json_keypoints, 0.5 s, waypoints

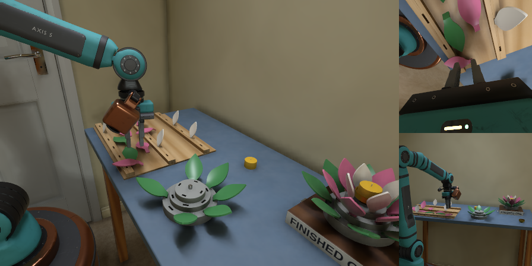R 440 -183 78, -7 -9 -99, 95 -30 -4, 25. Camera 204 -792 406, 56 71 -42, 79 -61 2
{"arm": {"points": [448.2, -171.9, 196.9, 418.5, -176.0, 78.5, 461.7, -189.6, 76.8]}}

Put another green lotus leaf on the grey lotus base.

{"arm": {"points": [447.7, -80.7, 185.4, 425.1, -76.4, 65.4, 469.7, -84.8, 65.3]}}
